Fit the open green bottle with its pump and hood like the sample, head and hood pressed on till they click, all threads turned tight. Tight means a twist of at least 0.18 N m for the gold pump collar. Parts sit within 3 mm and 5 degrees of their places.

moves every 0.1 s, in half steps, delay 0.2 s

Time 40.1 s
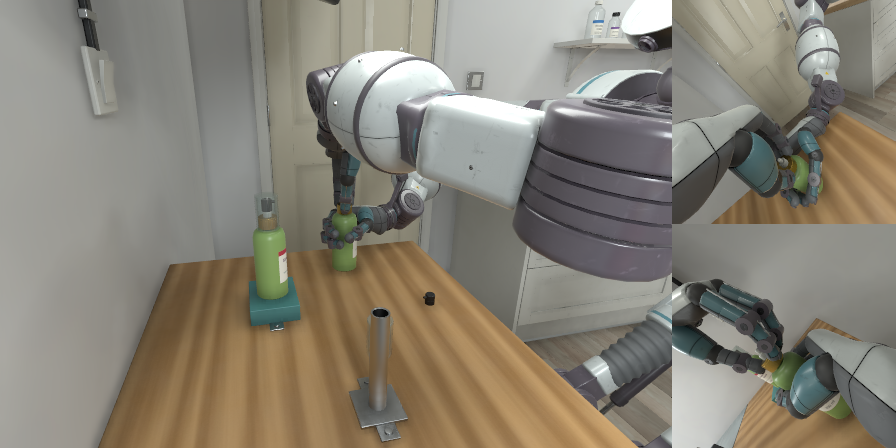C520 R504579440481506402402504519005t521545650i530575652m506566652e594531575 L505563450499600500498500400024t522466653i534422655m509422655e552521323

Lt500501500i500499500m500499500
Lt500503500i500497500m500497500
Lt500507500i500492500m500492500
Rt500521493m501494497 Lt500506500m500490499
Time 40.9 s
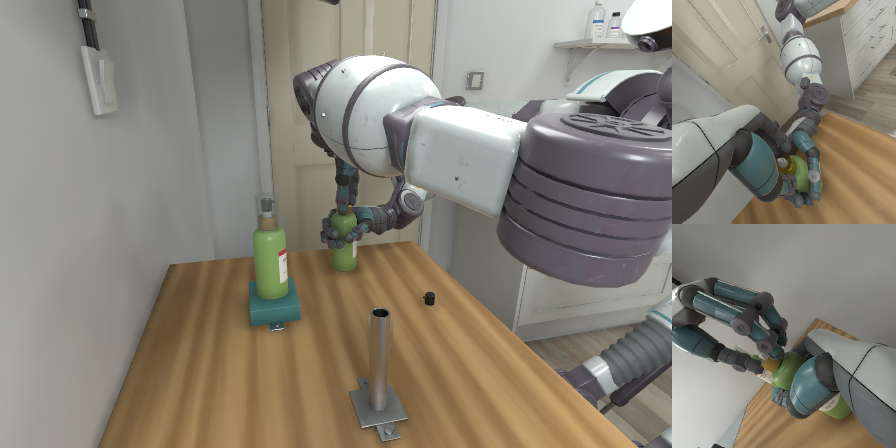C520 R504579440481506402402504519005t521545651i530576652m507566652e594531575 L505563450500600500487500401041t522473653i534412655m509411655e550524327

L499498498501434502500
L500500500501430502500e518436470
L498500501503430501500
L500498500503430501500e509456495
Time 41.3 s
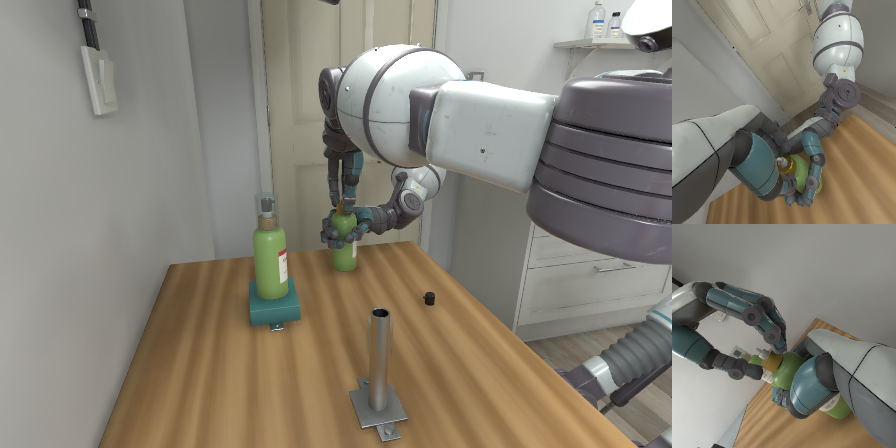C520 R504579440481506402402504519005t521545651i530576652m507566652e594531575 L505563450500600499527499404040t522472653i534412655m509412655e553517321

L500500500500430500500e498496505
L498500501501428502500e493502517
L498502501501424502500
L501498502498416501500
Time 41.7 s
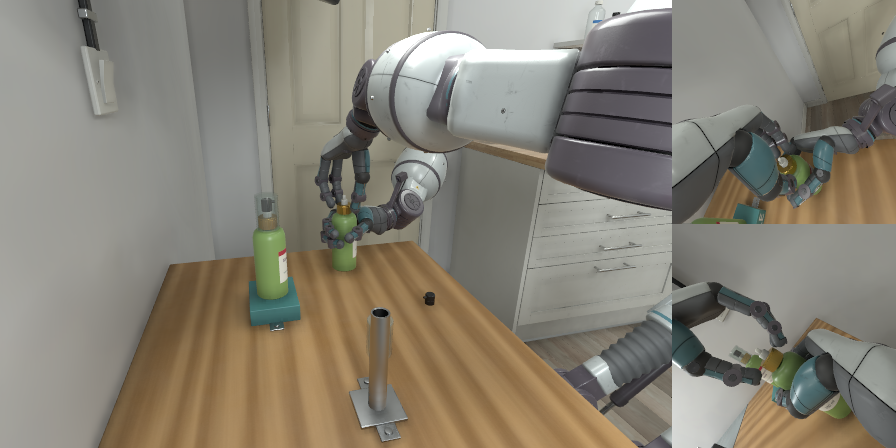C520 R504579440481505402402504519005t521545651i530576652m507566652e594531575 L505563450501600500572499430040t522472653i534412655m509412655e555509319

L501502502498410501500e485458571
L499500503498402501500
L496500502498392501500e481466607
L498500501496386502500
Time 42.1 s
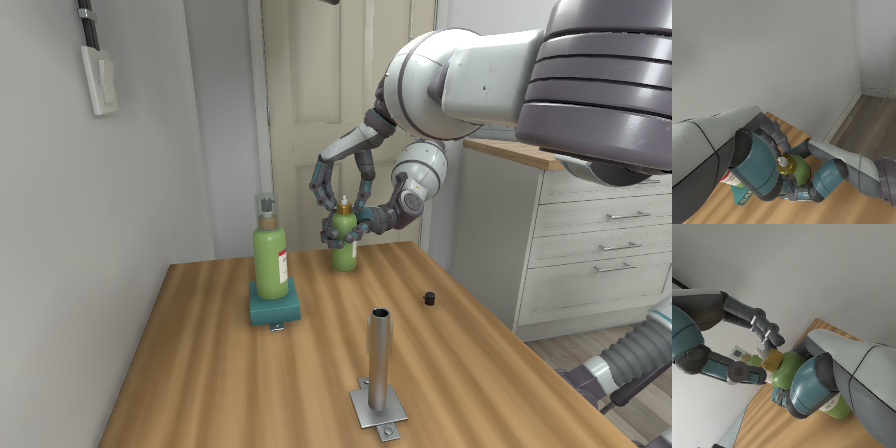C520 R504579440481505402402504519005t521545651i530576652m507566652e594531575 L505563450501600501599499487040t522472653i534412655m509412655e552503329

L499500503496384500500t500499500i500503500m500502500e496444631
L499500503497384499500t500496500i500506500m500505500e503446630
L498496501496386500500i500506500m500505500
L500500500496402500500t500496500i500507500m500505500e495516590
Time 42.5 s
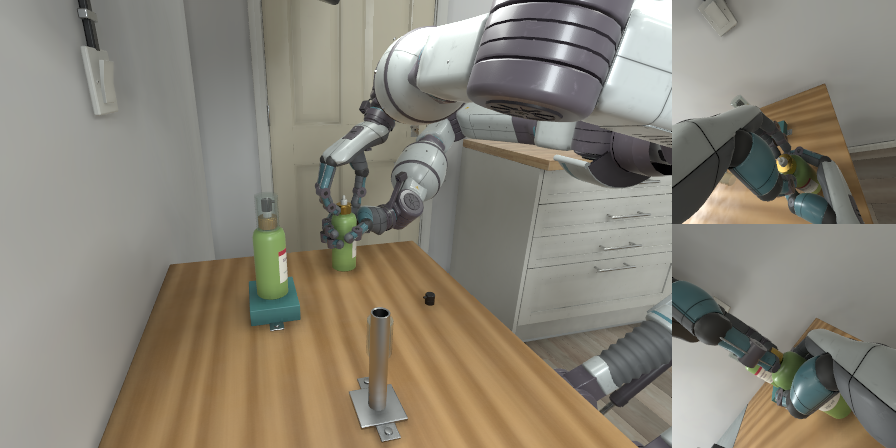C520 R504579440481506402402504519005t521545651i530575652m507566652e594532575 L505563450501600502576498565038t522471653i534414655m509413655e549496352

L498502501497426499500t500496500i500507500m500505500e504494568
R500504500 L500498500497458499500i500507500m500505500
Rt501521493i499488497m500495499 L502498499497484499500t500501500i499501499m500505500e504490520
Li499500499m500506500
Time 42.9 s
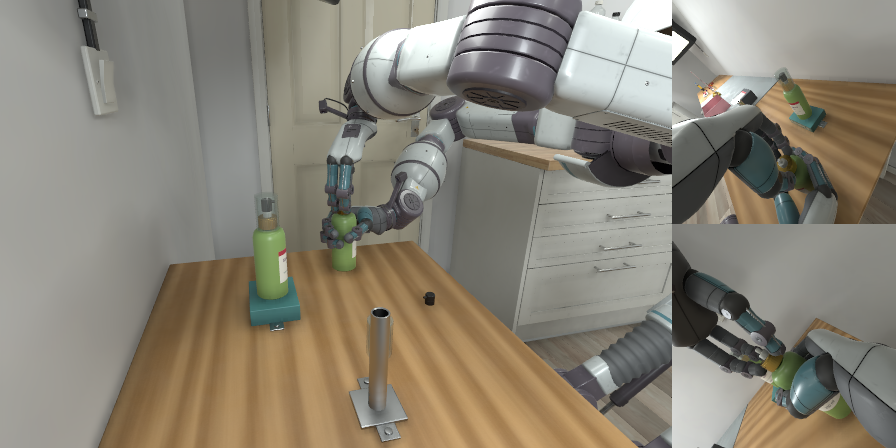C520 R504579440481506402402504519005t521545651i530576652m507566652e594531575 L505563450500600501521499598026t522467653i534422655m509420655e550494370

L498500501500504500500t500493499i499506499m500502499
L498500501500524500500t501486497i499509498m500503498
L500500500500550500500t501485497i499510498
L500502500500582500500m500505498
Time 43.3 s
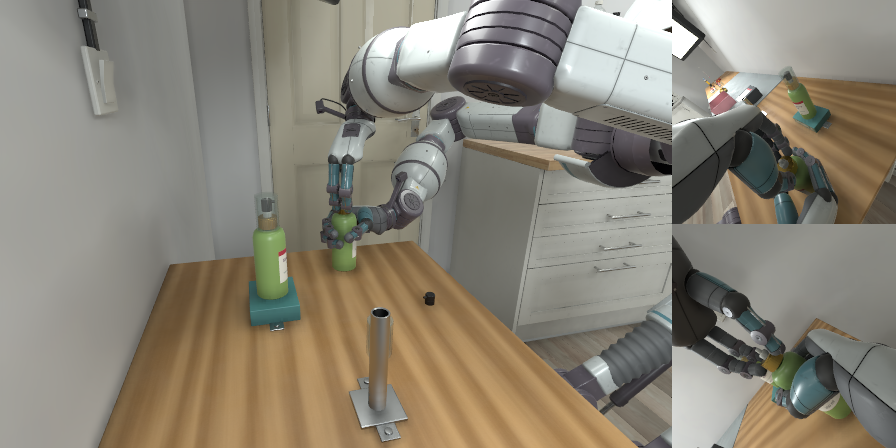C520 R504579441481506402402504519006t522545651i530576653m507566653e594532575 L505563450500600500521500598025t521467653i534423655m509422655e550493373

L500502500500604500500t501485496i498511497m500506497
L501500497500614500500t502483496m499507497e502508388
L501500497502616499500t502482495i498512496m499508497
L499502498502616499500e512524372
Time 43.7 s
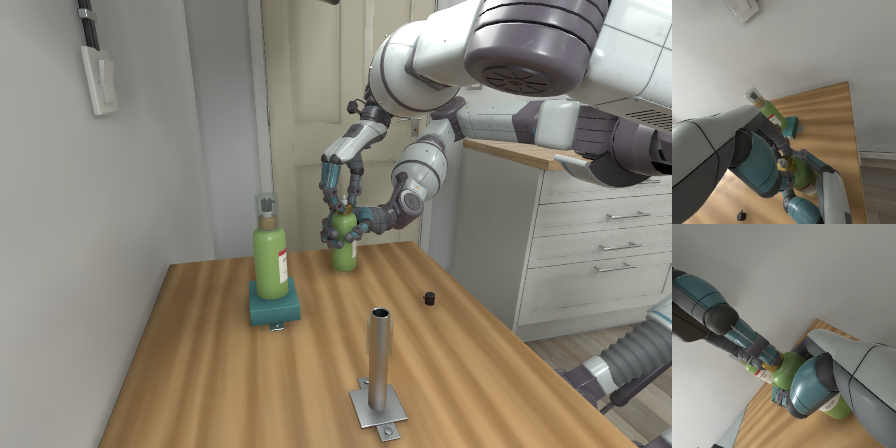C520 R504579441481506402402504519006t522545651i530576653m507566653e594532575 L505563450500600499568500573023t521466653i534423655m509422654e551490361

L502500499502612499500
L502500499502604499500e517534394
L499500498504594498500
L499500498504588498500e514540427
